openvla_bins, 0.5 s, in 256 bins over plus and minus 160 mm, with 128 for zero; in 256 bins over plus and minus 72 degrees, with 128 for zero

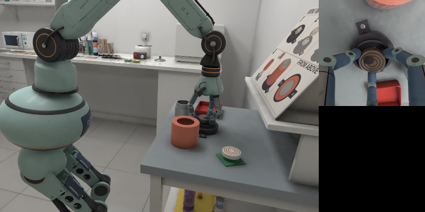R 162 39 779, -3 93 36, -47 -33 82, 48, tips 0 -31 147, 28 16 147, -28 17 147. Base. Camera 356, 3 -93 -36

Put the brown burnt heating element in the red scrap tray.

128 128 128 128 128 128 50 128 151 116 100 112 111 158 111 110 128 128 128
